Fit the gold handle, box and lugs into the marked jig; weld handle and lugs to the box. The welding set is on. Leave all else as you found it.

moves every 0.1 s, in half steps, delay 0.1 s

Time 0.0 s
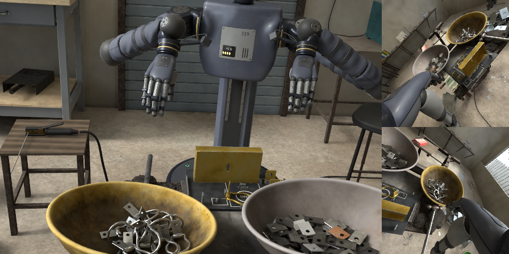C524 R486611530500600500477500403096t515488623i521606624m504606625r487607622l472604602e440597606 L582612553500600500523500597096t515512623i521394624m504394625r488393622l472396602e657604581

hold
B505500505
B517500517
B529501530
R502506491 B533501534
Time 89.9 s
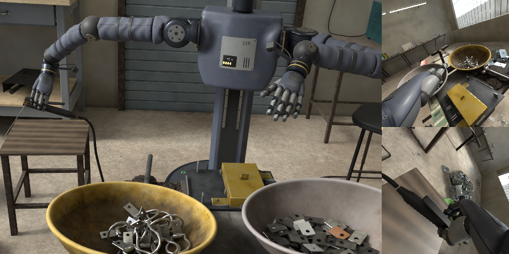C524 R351682683469595508512512401022t516528624i522566626m504565625r488561621l472564609e411591663 L562614531464592484520525595002t562400576i525391613m504376619r484376612l461386593e664588574

Lt501502502i499512494m500518492r502524493l504528495
Ll502513496
Lr500504498l501506497
hold
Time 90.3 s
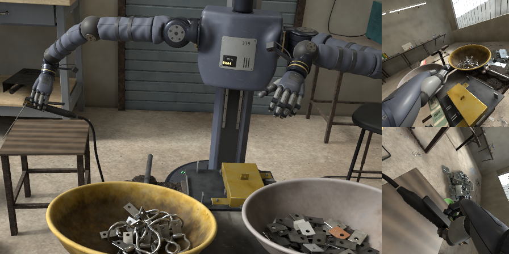C524 R351682683469595508512512401022t516528624i522566626m504565625r488561621l472564609e411591663 L562614531464592484520525595000t565404580i523420605m505415611r487419608l468428593e664588574

R504496496500500496500 L500498500502504498500l500502498
R507498487497502494500 L498498498503510494500
R513500474495504491500 L495496494505520489500
R518502462493506489500 L493496495506528485500
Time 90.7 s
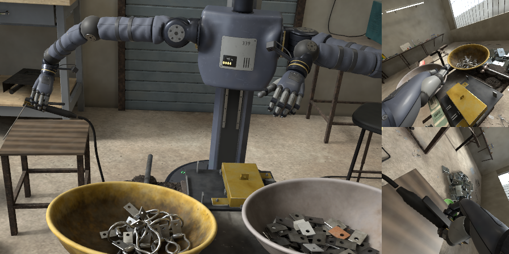C524 R352682681471595507511511401022t516528624i522566626m504565625r488561621l472564609e411591663 L561613531466593486524523594000t565404580i523420605m505416611r487422606l469431591e664587574

R524506449490508485500 L491496493506538481500
R529508436488510481500 L489496493508544479500
R533512422488512479500 L489494493508548481500
R536514411488514479500t500532487m500493498 L489494495506552481500
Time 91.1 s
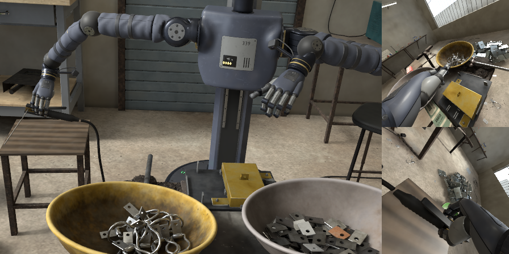C524 R357685671481598502506503400022t514528624i522565626m505565625r488562621l472564609e411586663 L560613530477597498550514585000t565404580i523420605m505416611r487422606l468431591e661584572

R541518405490514479500 L492498497502552484500
R543518400492514481500t503532487l501498499e499482494 L494500501502552486500
R543518400496516484500e501476492 L494502503501554488500e476496481
R543520402503518488500 L494504505499554488500
